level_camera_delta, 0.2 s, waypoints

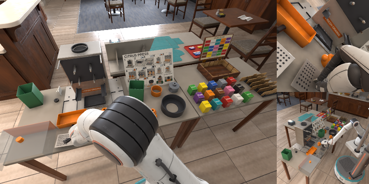R -233 788 410, 23 96 13, -20 -8 98, 0, tips 21 53 177, 24 74 178, 9 62 95, -14 58 85, -30 58 76. Base. Camera 827, 0 74 67, 100 0 0

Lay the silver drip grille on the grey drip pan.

R500482497500503501500t501516495i502485494m500500496r500501496l500501497 B500500500
